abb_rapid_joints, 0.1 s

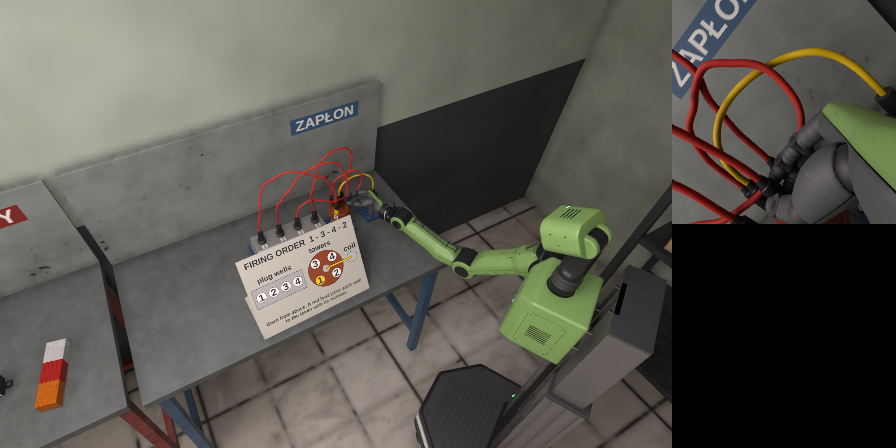R joints 40 4 68 -23 89, 810 -181 157, 82 56 -11, 56 -83 0, 9, tips 16 34 124, 23 59 125, 6 59 125, -10 43 56. Torso joints 637. Base. Camera 176 824 1348, 38 -55 -75, -83 -56 -1
MoveAbsJ [40.5,4.2,67.8,-23.3,89.4], vmax, fine, tool0;
g_MoveTo 9.5;
Set_thumb [15.5,34.2,124.2];
Set_index [23.4,58.8,125.3];
Set_middle [6.4,58.6,125.0];
Set_ring [-9.9,43.1,55.8];
Set_torso [636.8];
Set_base [0.0,0.0,0.0];

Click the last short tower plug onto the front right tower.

MoveAbsJ [40.6,4.2,67.1,-23.3,89.3], vmax, fine, tool0;
g_MoveTo 0.0;
Set_thumb [17.5,56.2,116.2];
Set_index [21.4,47.8,121.3];
Set_middle [5.4,47.6,120.0];
Set_ring [-9.9,43.1,55.7];
Set_base [-0.1,0.0,0.0];
